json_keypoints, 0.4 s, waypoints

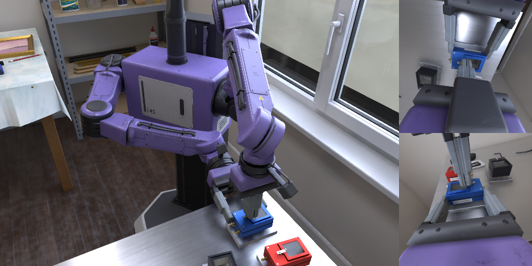R 374 375 34, 62 75 -24, 77 -64 0, 80. L 398 394 70, 0 0 -100, -77 64 0, 1. Camera 905 529 630, -73 -38 -57, -46 89 0
{"right": {"points": [299.8, 285.2, 63.2, 335.6, 406.7, 34.1, 412.7, 343.0, 34.5]}, "left": {"points": [398.4, 393.3, 189.8, 390.5, 400.5, 69.8, 406.5, 387.1, 69.8]}}

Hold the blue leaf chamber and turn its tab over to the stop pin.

{"right": {"points": [300.1, 285.3, 63.0, 338.0, 404.9, 33.8, 410.5, 345.2, 34.5]}, "left": {"points": [399.2, 395.1, 189.6, 392.2, 401.5, 69.6, 406.8, 387.8, 69.7]}}
